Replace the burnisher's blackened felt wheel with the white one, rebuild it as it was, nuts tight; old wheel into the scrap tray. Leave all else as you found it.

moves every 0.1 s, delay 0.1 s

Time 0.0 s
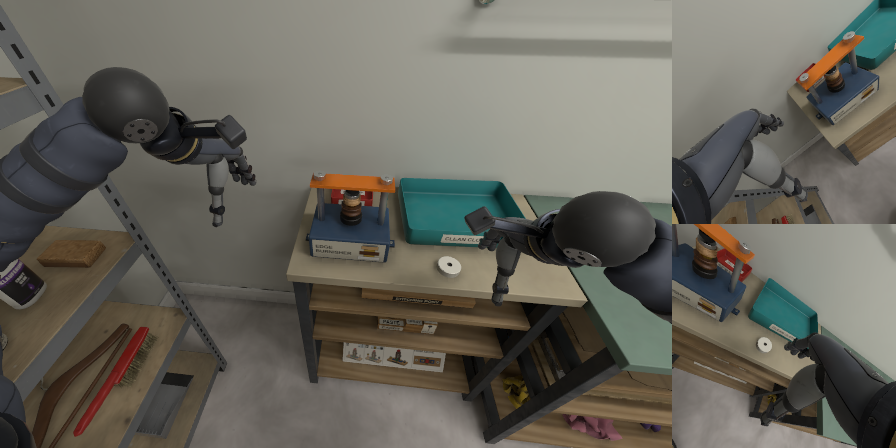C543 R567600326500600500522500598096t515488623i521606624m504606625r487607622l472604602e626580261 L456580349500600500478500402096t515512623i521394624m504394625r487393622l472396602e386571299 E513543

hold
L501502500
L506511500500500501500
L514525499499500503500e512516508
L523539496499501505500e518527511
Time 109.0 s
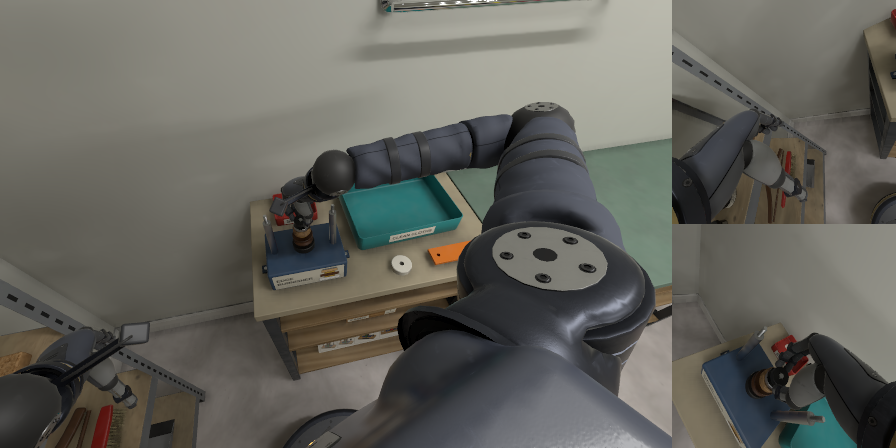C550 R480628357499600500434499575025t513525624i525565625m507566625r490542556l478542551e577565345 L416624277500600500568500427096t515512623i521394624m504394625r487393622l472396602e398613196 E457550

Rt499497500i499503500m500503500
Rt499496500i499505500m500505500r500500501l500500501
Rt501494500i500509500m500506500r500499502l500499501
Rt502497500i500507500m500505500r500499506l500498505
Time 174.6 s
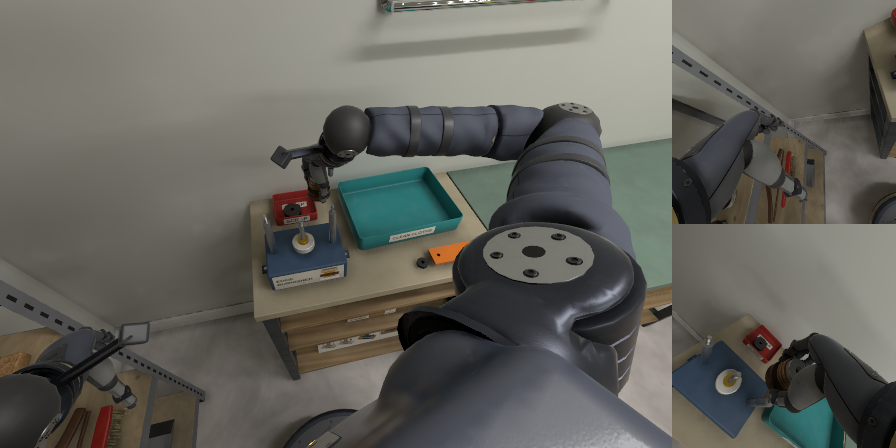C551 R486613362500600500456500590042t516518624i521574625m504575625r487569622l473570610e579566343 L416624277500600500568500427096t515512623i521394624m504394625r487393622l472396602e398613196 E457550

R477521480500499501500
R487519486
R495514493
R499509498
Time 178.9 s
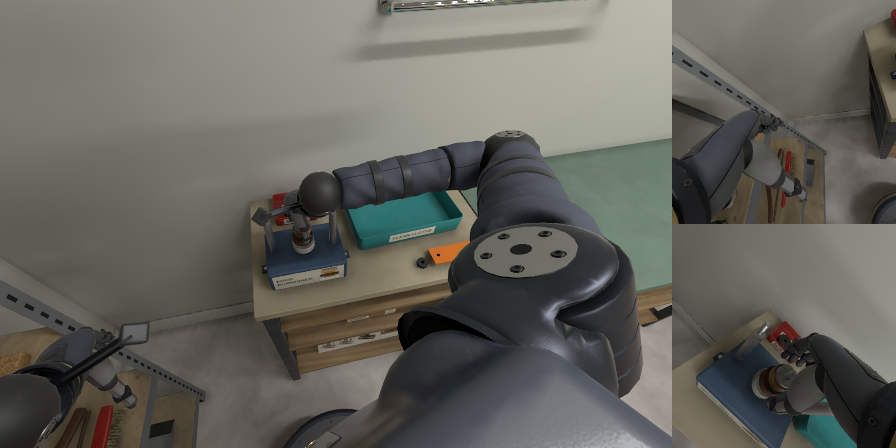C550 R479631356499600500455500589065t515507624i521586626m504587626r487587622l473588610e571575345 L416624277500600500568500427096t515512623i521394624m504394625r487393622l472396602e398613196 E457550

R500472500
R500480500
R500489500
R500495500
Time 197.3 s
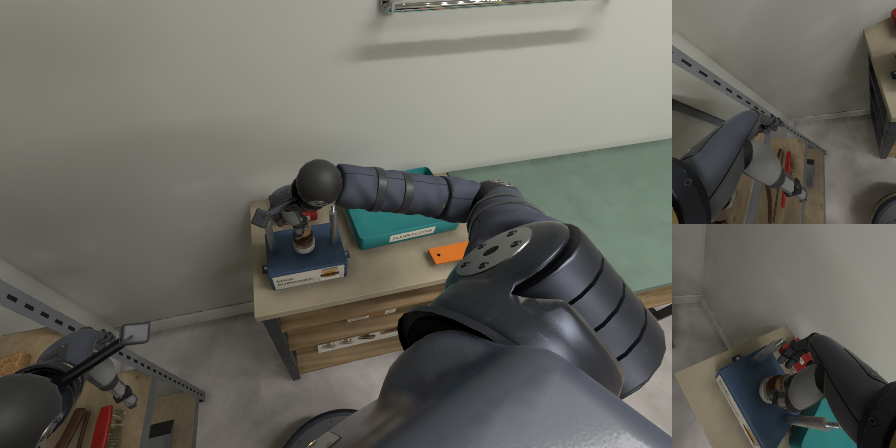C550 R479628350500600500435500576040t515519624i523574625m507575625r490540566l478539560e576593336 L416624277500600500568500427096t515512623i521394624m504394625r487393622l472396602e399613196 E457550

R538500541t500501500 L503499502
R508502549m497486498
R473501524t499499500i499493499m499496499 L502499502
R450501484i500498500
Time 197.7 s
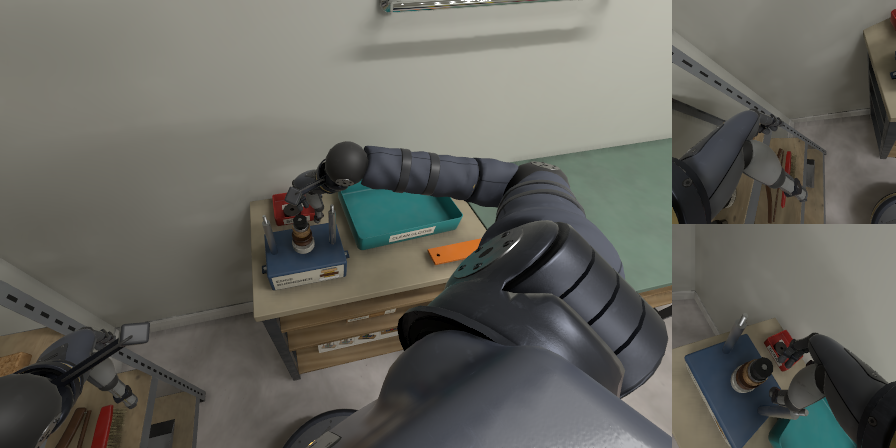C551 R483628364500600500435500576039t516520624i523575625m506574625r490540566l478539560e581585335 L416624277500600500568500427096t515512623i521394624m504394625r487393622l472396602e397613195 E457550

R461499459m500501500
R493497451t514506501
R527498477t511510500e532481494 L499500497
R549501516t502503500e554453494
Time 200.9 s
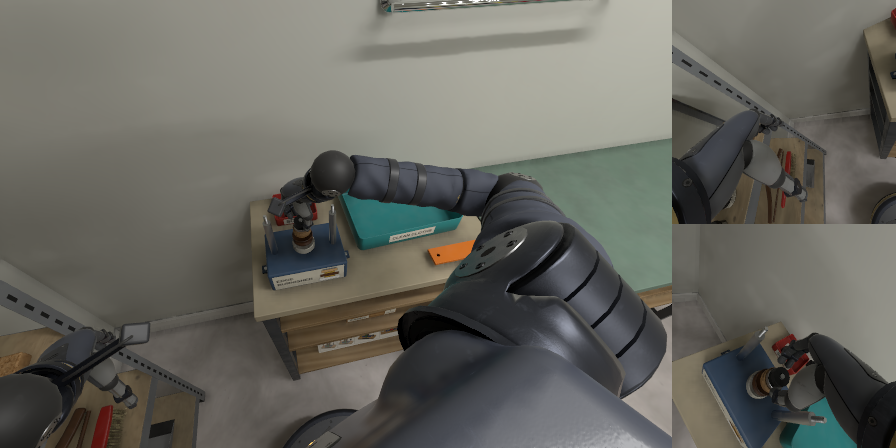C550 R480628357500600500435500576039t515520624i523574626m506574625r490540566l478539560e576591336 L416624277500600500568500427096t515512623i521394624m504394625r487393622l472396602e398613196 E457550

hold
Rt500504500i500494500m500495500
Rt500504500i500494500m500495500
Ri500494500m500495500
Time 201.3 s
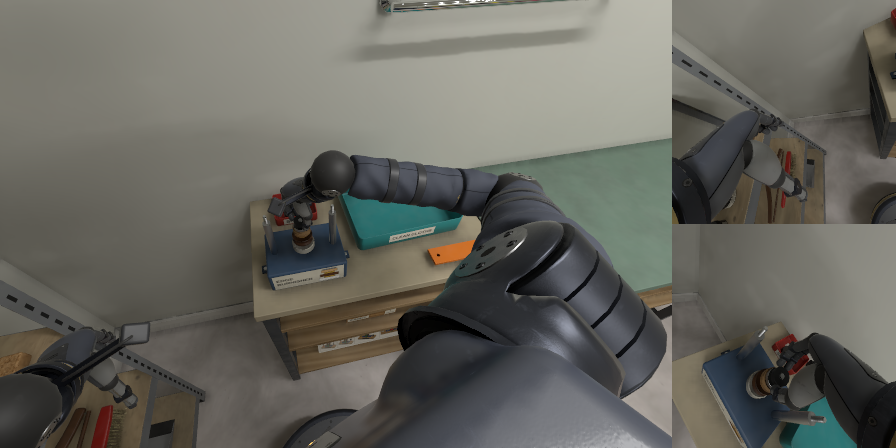C550 R480628356500600500435500576029t515524624i523567626m506568625r490540566l478539560e576591336 L416624277500600500568500427096t515512623i521394624m504394625r487393622l472396602e398613196 E457550

Rt500499500i500494500m500495500
Rt501505499i500496499m500498499
Rt502518496i499491497m500493497r500500498l501500498
Rt503530490i498486494m499488494r500500497
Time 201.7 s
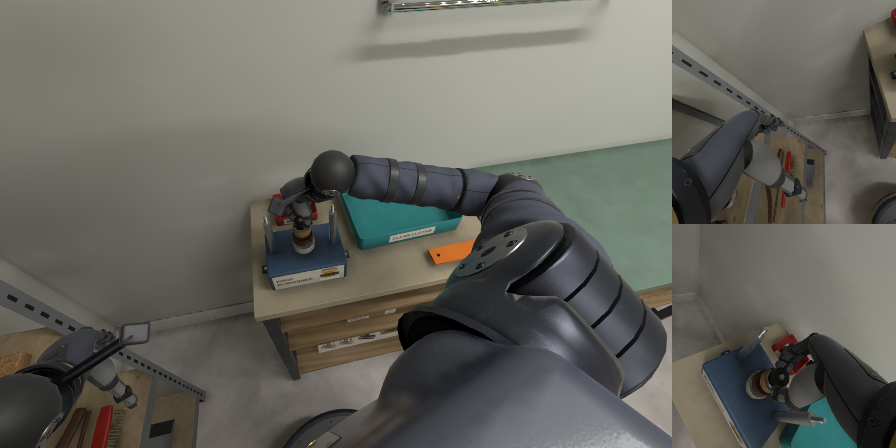C551 R480628356500600500435500576025t515524624i524564626m506566625r490540566l478539560e576591336 L416624277500600500568500427096t515512623i521394624m504394625r487393622l472396602e398613196 E457550

Rt503533488i497485494m499486494l501501497
R500499500500507500500t504532488i497483494m499485494r500500497l501500497
R500499500500520500500r500500497
R500499500500528500500l500500498
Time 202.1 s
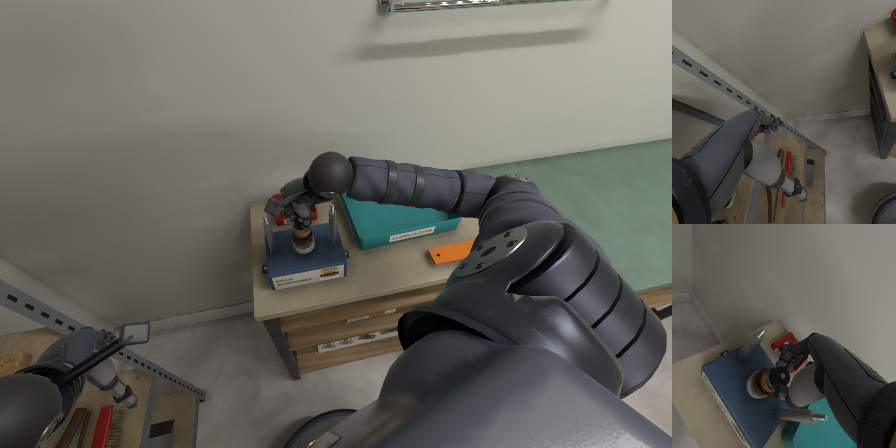C550 R480628356500600499441500581023t513527624i524563625m506566625r490540562l479539556e575592336 L416624277500600500568500427096t515512623i521394624m504394625r487393622l472396602e398613196 E457550

R500499501501531500500r500500497l500500498
R501499501501532499500t510532488m499483493l500500498
R503499501500532499500
R504499501500529499500t510531488i497488495m499481492r500501498l500501498
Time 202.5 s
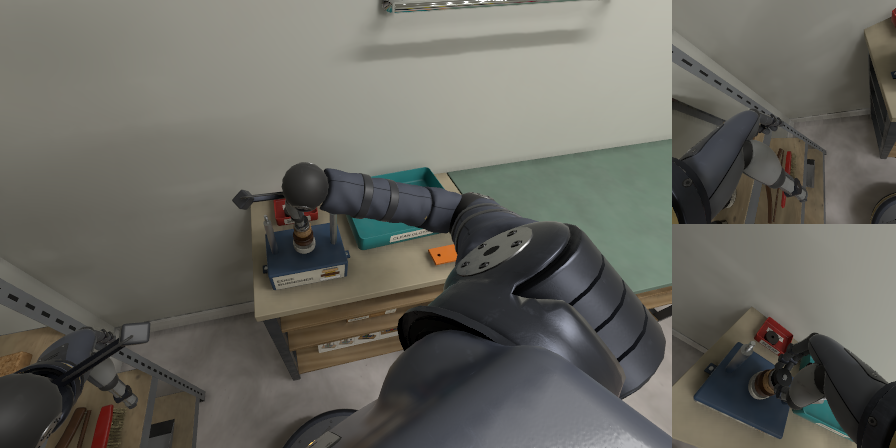C550 R479628356499600500489500599021t510527624i524559625m506568626r490540559l479539554e560604335 L416624277500600500568500427096t515512623i521394624m504394625r487393622l472396602e399613196 E457550

R504499501500523499500e478503504
R504499500500519499500t512533488i497487496m499477491r499501498l500501498e489475521
R507499500500518499500t505529489m499477490r499501498l500501499e495454532
R510500499499512499500t497521491i498490496m499480492l500501499e499464522
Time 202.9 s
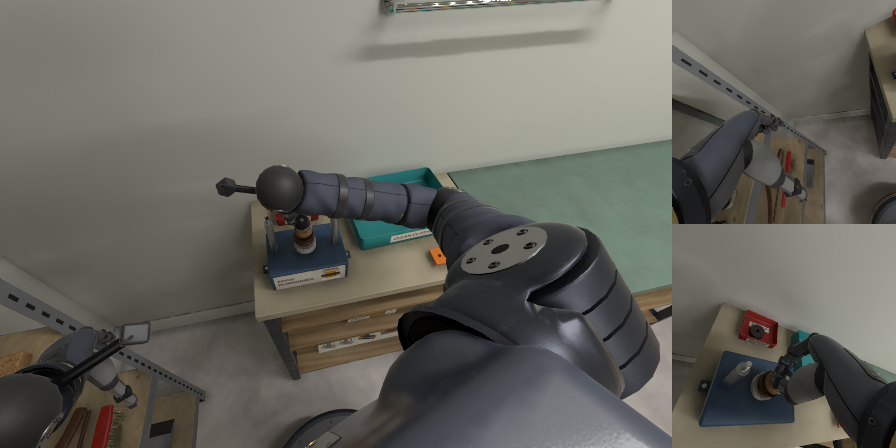C551 R478628357499600501519499598000t524545619i523555624m506566626r490541557l478541552e553596341 L417624277500600500568500427096t515512623i521394624m504394625r487393622l472396602e399613195 E457550

R510501496499505499500i498488495m499480492r500502499l500501499e500486507
R508501494
Rt494514493i499487495
Rt495514493i498487495m498480491
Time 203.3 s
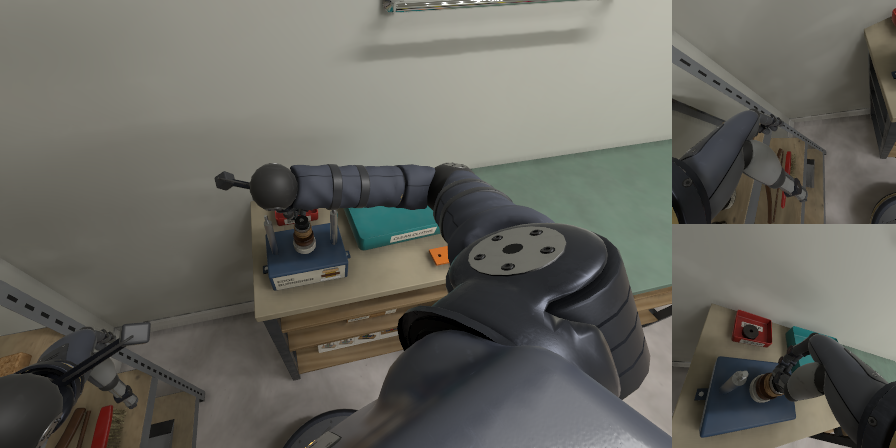C551 R479627357498600501523499597000t525548618i523553624m507564626r490543556l478542551e553592343 L417624277500600500568500427096t515512623i521394624m504394625r487393622l472396602e399613195 E457550

Rt493504498i499495498m498487494r500499502l500499501
R507502494t491485505i501510501m499502498r500497503l501499503
Rt490469507i502523502m499513499r500498508l501498507
Rt489465506i502525501m500515499r500499505l501499505
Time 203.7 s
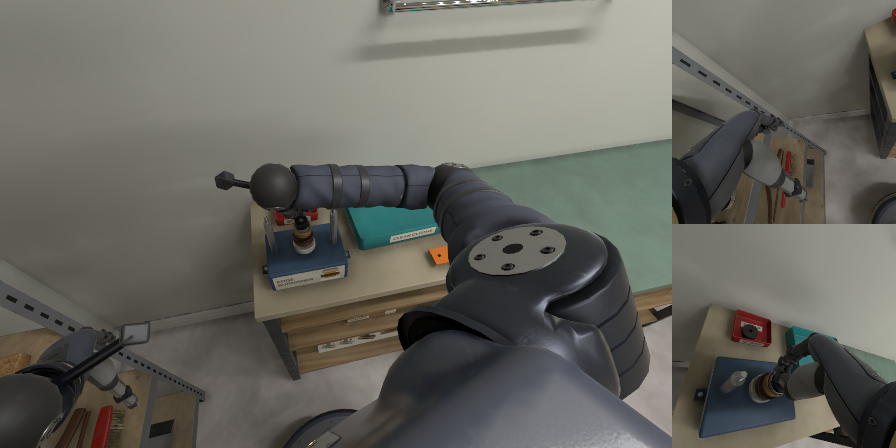C551 R479627357498600501523499597003t527547618i524562625m506567625r490540560l479540554e553592344 L416624277500600500568500427096t515512623i521394624m504394625r487393622l472396602e399613195 E457550

Rt485460505i500517500m500513500r500500504l500499503
Rt483457504i499506500m500505500r500500502l500500502
Rt483467499r500500502
Rt498497500m500499500r500500502
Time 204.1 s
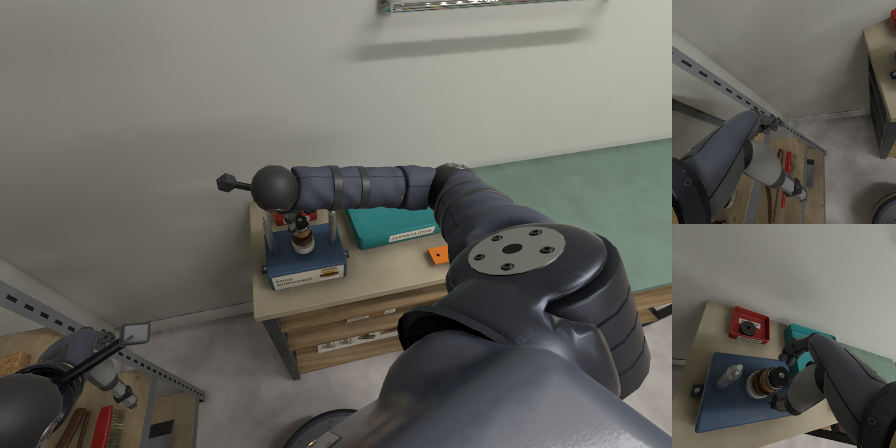C550 R480628357499600501523499597060t511503623i524579626m506579625r490540564l478539558e553593344 L416624277500600500568500427096t515512623i521394624m504394625r487393622l472396602e398613196 E457550

Rt503510501r500500502l500500501 L499500500
R499500500t505514502l500500501
Rt503509501
R501499500
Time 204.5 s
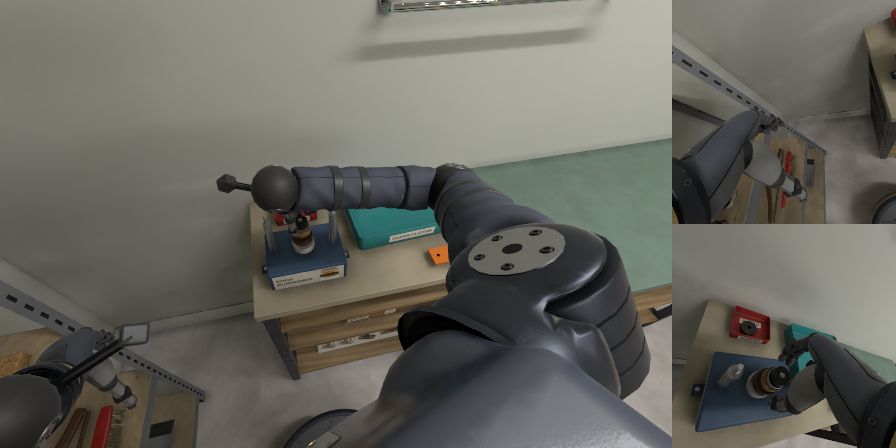C551 R480628356500600500523500597050t514513624i524578626m506578625r490540566l478539559e553593344 L416624277500600500568500427096t515512623i521394624m504394625r487393622l472396602e398613195 E457550

Rt501502500
R500500500
R500499500t501496500i500504500m500504500 L500500501
R500493500t500492500i500508500m500508500e499490505
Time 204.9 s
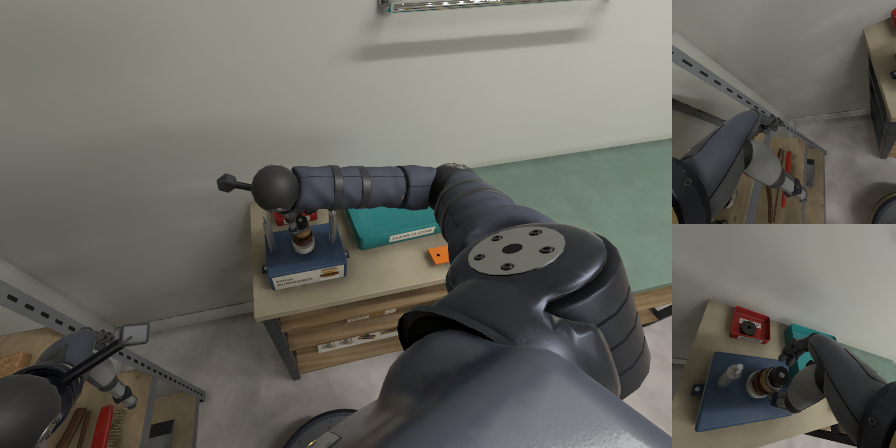C550 R480628356500600500523500597049t515515624i524579626m506579625r490540566l478539559e553592344 L416624277500600500568500427096t515512623i521394624m504394625r487393622l472396602e398613195 E457550

R500485500e499477511
R504477500500496500500e506470512
R510473499500491500500e516473507
R520476499499485500500e533475500
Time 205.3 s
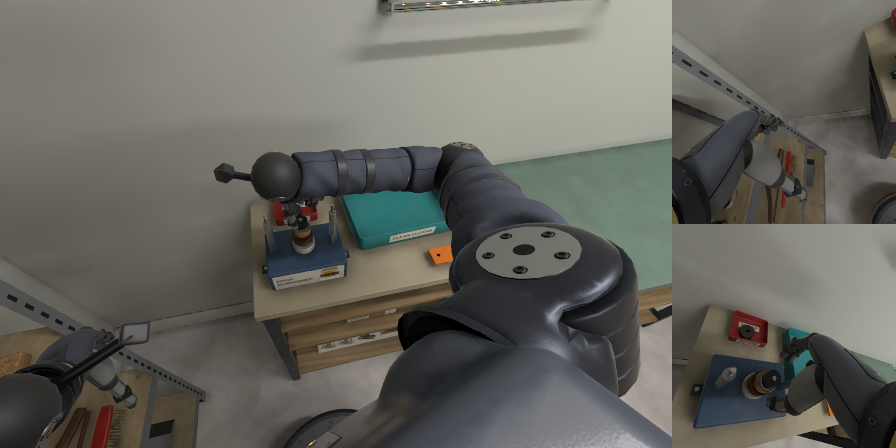C550 R482619356500600501517499599063t515508624i524586626m506586625r490540566l478539559e556581348 L416624277500600500568500427096t515512623i521394624m504394625r487393622l472396602e398613196 E457550

R527482498499480500500e548473494
R530488498500479500500
R529492498500482500500
R522495498500489500500
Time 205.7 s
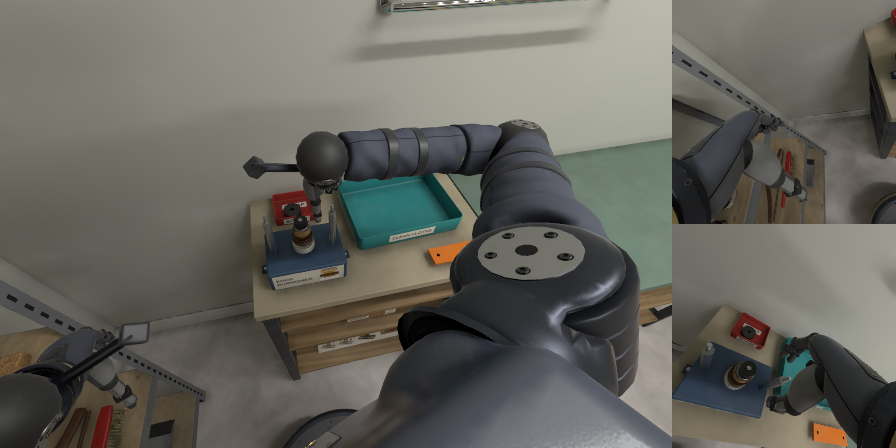C550 R492613356500600500490500600063t515508624i524586626m506586625r490540566l478539559e572573345 L416624277500600500568500427096t515512623i521394624m504394625r487393622l472396602e398613196 E457550

R514497499500495500500
R507499500
R502500500 L500500500
hold
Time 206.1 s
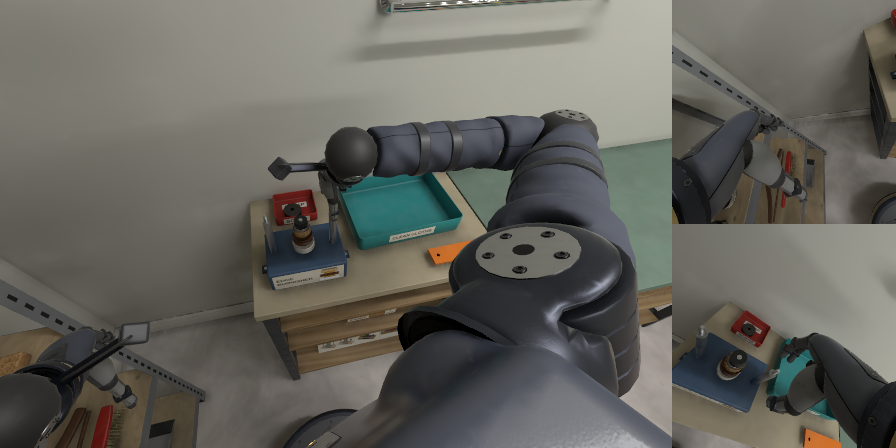C550 R498612355500600500483500599063t515508624i524586626m506586625r490540566l478539559e583566341 L416624277500600500568500427096t515512623i521394624m504394625r487393622l472396602e398613196 E457550

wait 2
R501500501
R505501505500499498500
R510503511500498496500
R517504516500497495500e512486493
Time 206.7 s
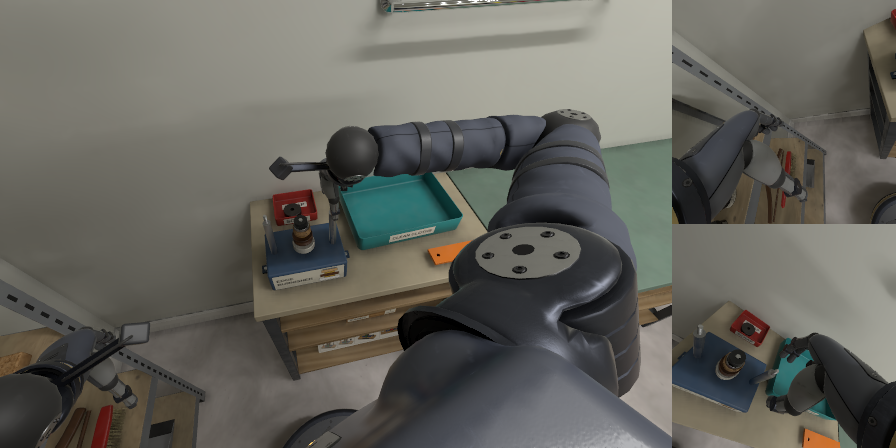C550 R499612356501600500482500598063t515508624i524586626m506586625r490540566l478539559e584566340 L416624277500600500568500427096t515512623i521394624m504394625r487393622l472396602e398613196 E457550

R525505521500497493500e518481490
R533505526500497493500e523480486
R542506529500497493500
R550506530500497493500
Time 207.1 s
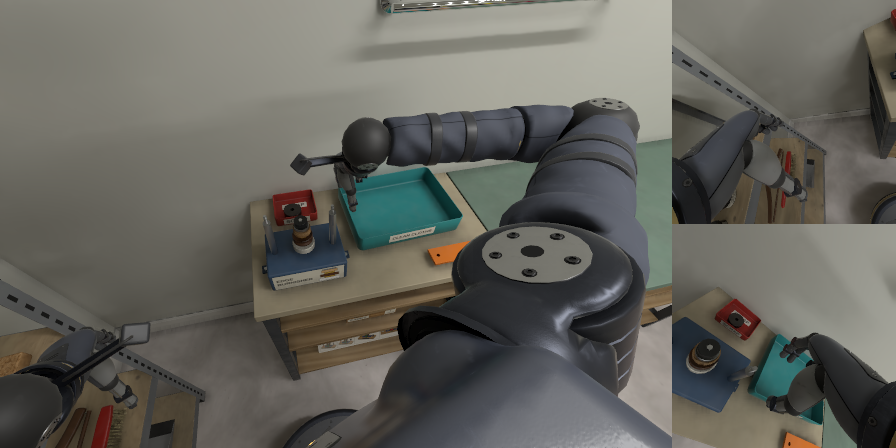C550 R512615367512599500477503597063t515508624i524586626m506586625r490540566l478539559e594557333 L416624277500600500568500427096t515512623i521394624m504394625r487393622l472396602e398613196 E457550

R559508529499498494500e530485469 Le500500500
R567511527498499496500e532491463
R572514522498500498500e532498458
R575519513498500500500e530503454
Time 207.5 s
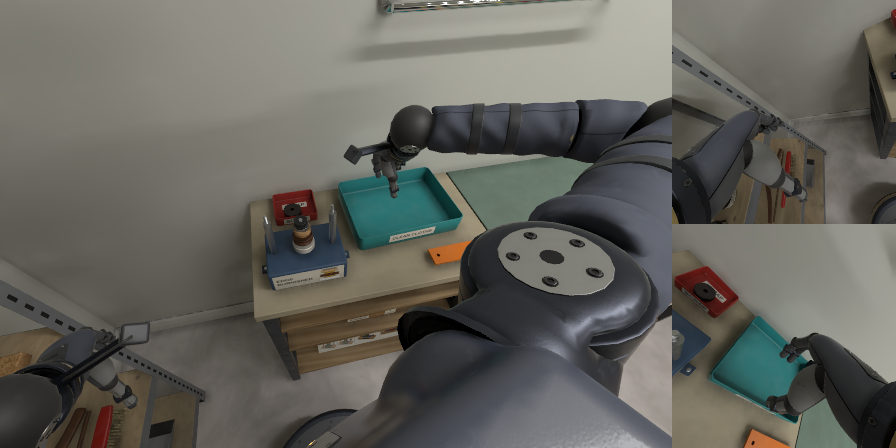C550 R539619380520598498475507597063t515508624i524586626m506586625r490540566l478539559e608552317 L416624277500600500568500427096t515512623i521394624m504394625r488393622l472396602e398613196 E457550

R574524505499500502500e527511451 Le501501501
R570530497500501504500e523518450 Le502501500
R563537489500501505500e517523452 Le500497498
R554542482500501506500e512527454
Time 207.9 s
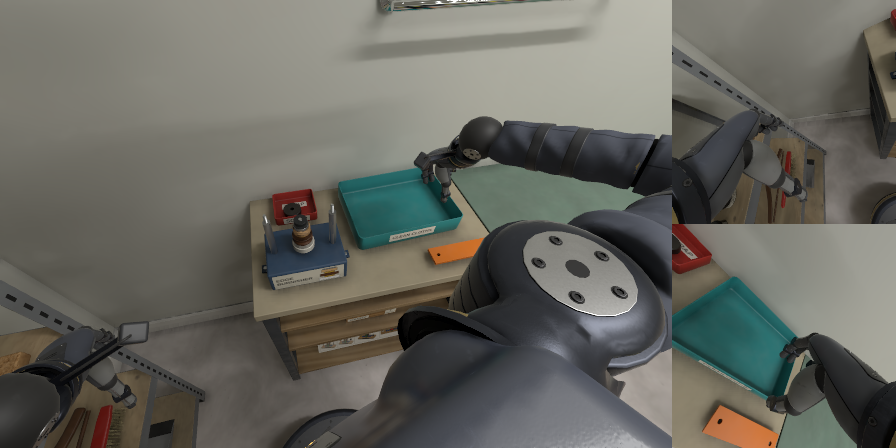C550 R567628382516599497476507597063t515508624i524586626m506586625r490540566l478539559e616556301 L416623277500600500568500427096t515512623i521394624m504394625r487393622l472396602e398613196 E457550

R543544478501501506500e507530457
R531544476502501506500e503529461
R521542476502500506500e499528468
R513537477501500505500e497525474
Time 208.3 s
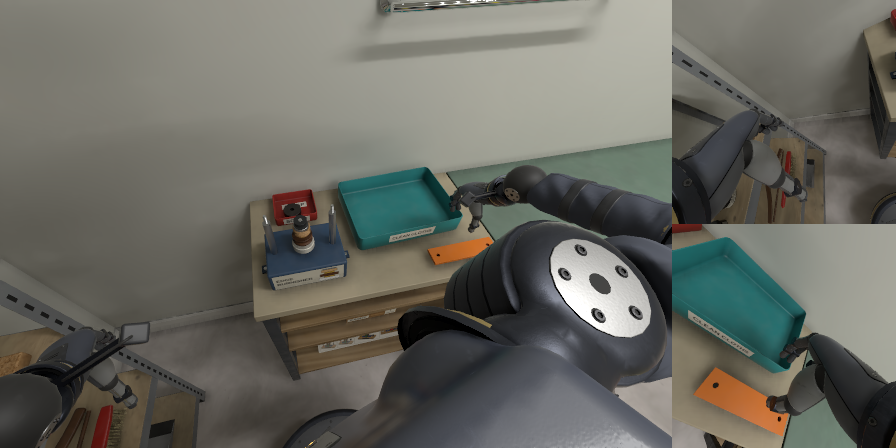C550 R586648373507600498477504597063t515508624i524586626m506586625r490540566l478539559e619569283 L416624277500600500568500427096t515512623i521394624m504394625r487393622l472396602e398613196 E457550

R507530481501501504500e496520480
R504522487501501503500e496516486
R501513492
R500505497
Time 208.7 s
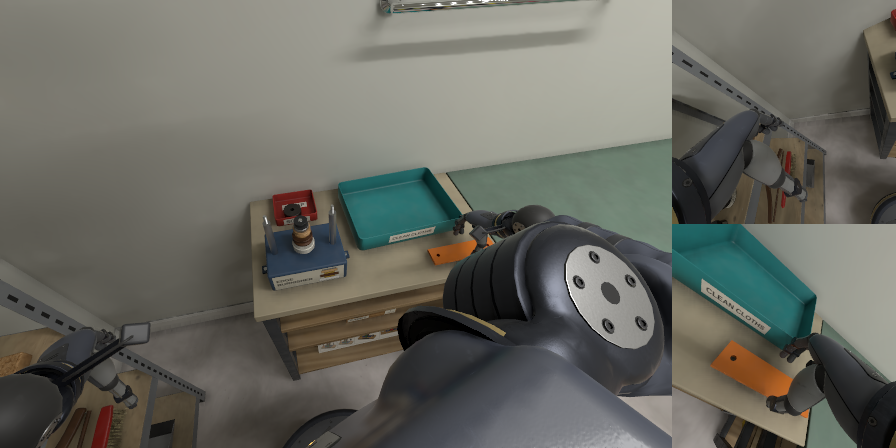C550 R590663364500600500477500597063t515508624i524586626m506586625r490540566l478539559e618579273 L416624277500600500568500427096t515512623i521394624m504394625r487393622l472396602e398613196 E457550

hold
hold
R500505500
R501511500
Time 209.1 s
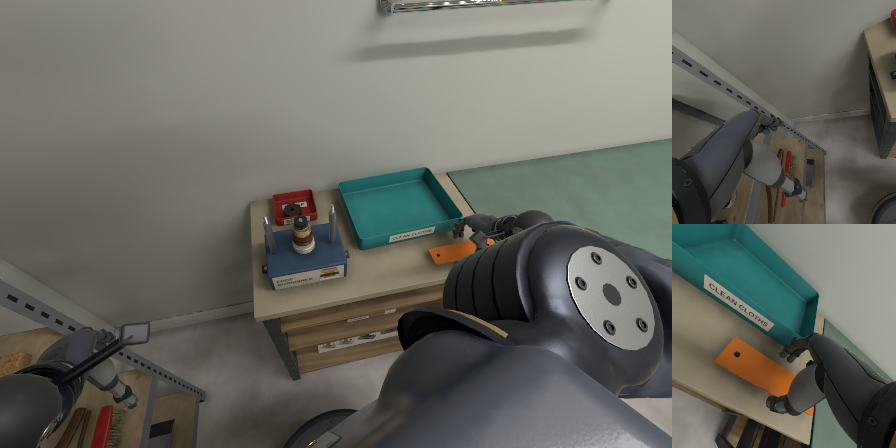C550 R590663364500600500477500597063t515508624i524586626m506586625r490540566l478539559e618579273 L416624277500600500568500427096t515512623i521394624m504394625r487393622l472396602e398613196 E457550

R501511500501499500500
R500508500
R500504500
hold
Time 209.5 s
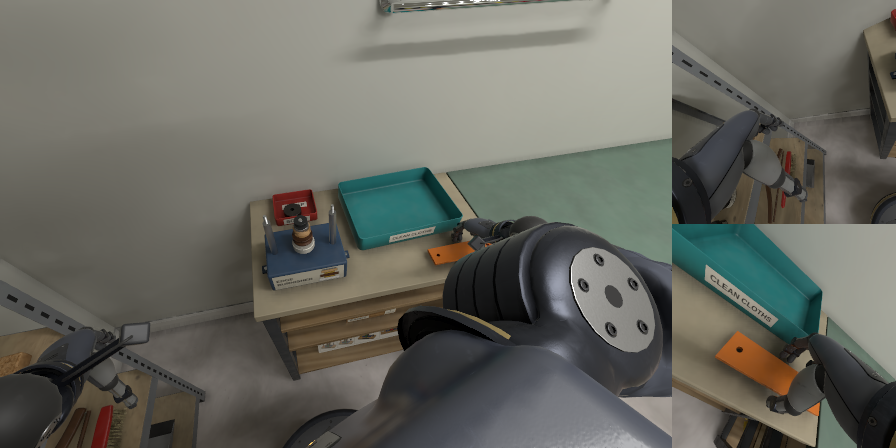C550 R590668364500600500476500597063t515508624i524586626m506586625r490540566l478539559e617581274 L416624277500600500568500427096t515512623i521394624m504394625r487393622l472396602e398613196 E457550

hold
R500500500t500505500i500497500m500496500
Rt500506500i500496500m500495500
Rm500495500
Rt500505500i500496500m500495500
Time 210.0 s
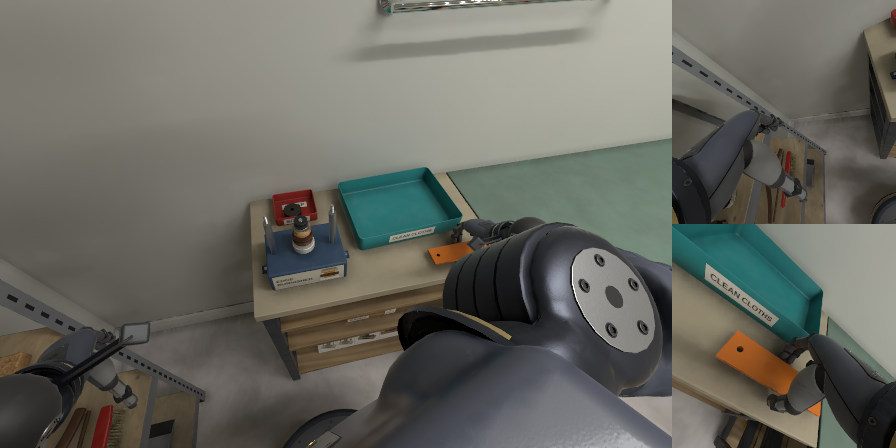C550 R590668364500600500476500597056t515512624i524583626m506582625r490540566l478539559e617581274 L416624277500600500568500427096t515512623i521394624m504394625r487393622l472396602e398613196 E457550

Rt500504500i500495500m500495500
Rt500504500m500495500
Rt500504500i500495500m500495500
Rt500499500i500495500m500501500
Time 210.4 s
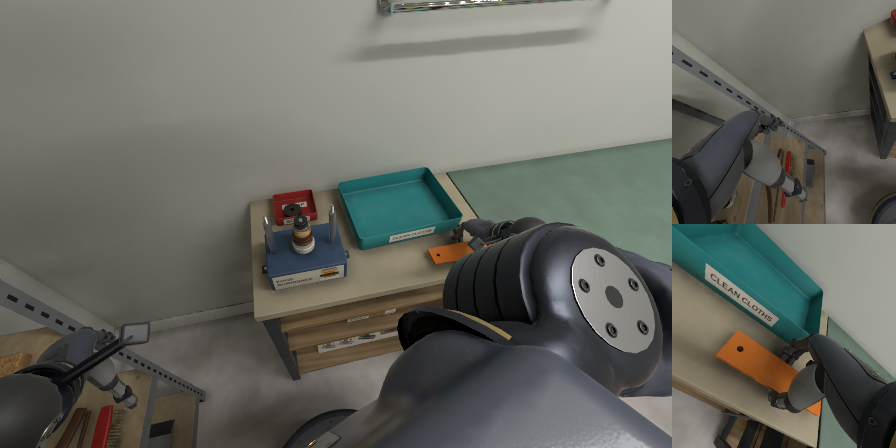C550 R590668364500600500476500597048t515515625i524579626m506578625r490540566l478539559e617581274 L416624277500600500568500427096t515512623i521394624m504394625r487393622l472396602e398613196 E457550

Ri500498500m500501500
Rt501507499i500498499m500497499r500500499
Rt501515498i499495499m500493499r500500497l501500498
Rt502520497i499492499m500491498
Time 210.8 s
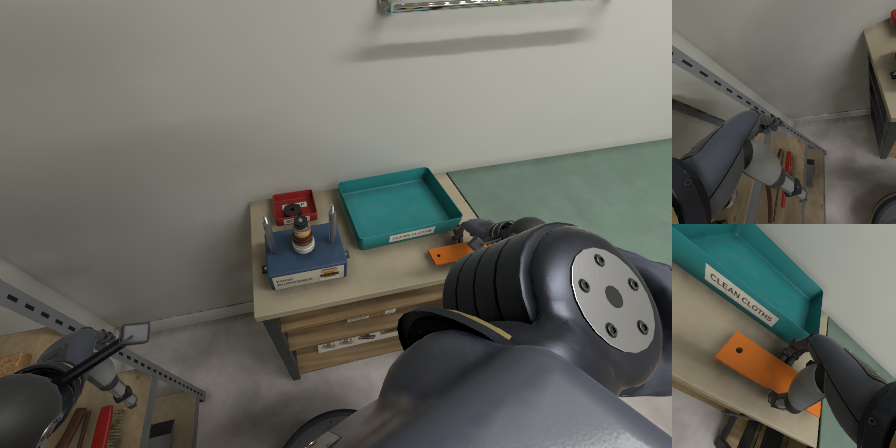C550 R590668364500600500476500597047t515515624i524577625m506577625r490540566l478539559e617581274 L416624277500600500568500427096t515512623i521394624m504394625r487393622l472396602e398613196 E457550

R500498500t501518497r500500497l501500497
R499491500t501518497i499490499m500491498r500500497
R498481500l501500498
R494468499r500500497l500500498e506479498
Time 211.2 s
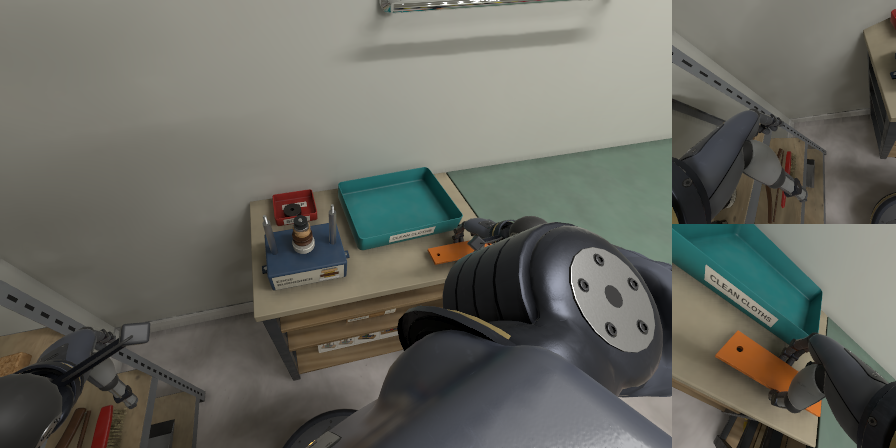C551 R590665364500600500476500597045t515517624i524577626m506577625r490540562l479540556e618579273 L416624277500600500568500427096t515512623i521394624m504394625r487393622l472396602e398613196 E457550

R488459498l500500498e508468501
R478456499e506472502
R470458499r500501497l500501498e504478503
R465461498e502483507
